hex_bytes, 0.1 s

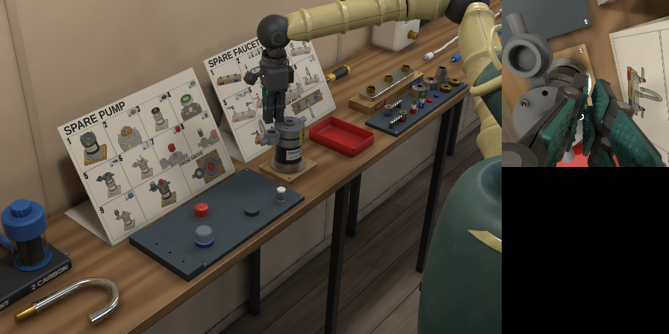R 57 893 1591, 0 100 0, -26 0 97, 7. Camera 1910, 0 55 83, 100 0 0

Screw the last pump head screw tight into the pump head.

7FE8068007FE80C880FFF
